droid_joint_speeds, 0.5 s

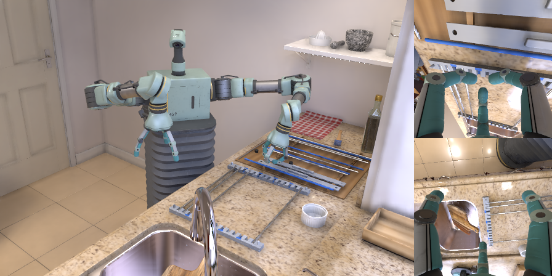R joints 109 29 -85 78 -127 135 88, 548 -176 491, 0 1 -100, -5 100 1, 142, tips 0 -82 147, 71 41 147, -71 41 147. L joints 111 66 -115 111 -95 87 86, 425 313 321, -4 -28 -96, 30 91 -28, 23, tips 0 19 132, 17 -10 132, -17 -10 132. Torso joints 370. Base. Camera 1805 -366 1128, -87 25 -42, 27 96 2

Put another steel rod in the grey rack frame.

[0.00, 0.00, 0.00, -0.01, 0.00, 0.00, -0.01, 0.00, 0.000, 0.000, 0.000, 0.000, 0.000, 0.000, 0.000, 0.000, 0.000, 0.14, 0.60, 0.01, -0.18, -0.16, 0.34, -0.29, 0.84, 0.000, 0.000, 0.000, 0.000, 0.000, 0.000, 0.000, 0.000, 0.000, -0.001, 0.000, 0.000, 0.000]
